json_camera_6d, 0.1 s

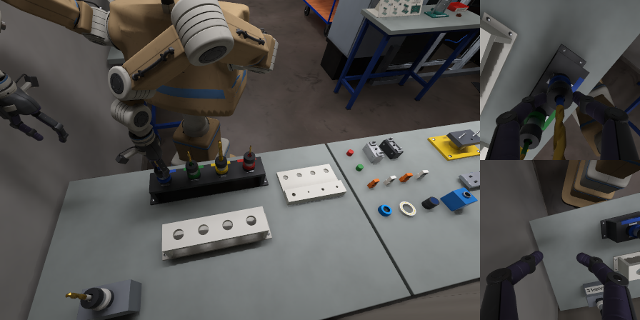R -524 -63 587, -2 59 81, 100 8 -3, 50, tips 0 -34 146, 0 33 147. L -261 30 695, -2 59 81, -74 -55 39, 34, tips 0 25 145, 0 -25 146. Base. Camera 738, 2 -59 -81
{"right": {"position": [-0.524, -0.063, 0.587], "rotation": [0.081, -0.802, 0.592, 0.997, 0.075, -0.034], "gripper": 0.050, "thumb": [0.000, -0.034, 0.146], "index": [0.000, 0.033, 0.147]}, "left": {"position": [-0.261, 0.030, 0.695], "rotation": [-0.677, 0.586, -0.446, -0.736, -0.555, 0.388], "gripper": 0.034, "thumb": [0.000, 0.025, 0.145], "index": [0.000, -0.025, 0.146]}, "base": [0.000, 0.000, 0.000]}

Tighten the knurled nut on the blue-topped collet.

{"right": {"position": [-0.524, -0.063, 0.587], "rotation": [0.081, -0.802, 0.592, 0.997, 0.075, -0.034], "gripper": 0.050, "thumb": [0.000, -0.034, 0.146], "index": [0.000, 0.033, 0.147]}, "left": {"position": [-0.261, 0.030, 0.695], "rotation": [-0.876, 0.380, -0.298, -0.483, -0.711, 0.511], "gripper": 0.018, "thumb": [0.000, -0.001, 0.134], "index": [0.000, 0.013, 0.127]}, "base": [0.000, 0.000, 0.000]}
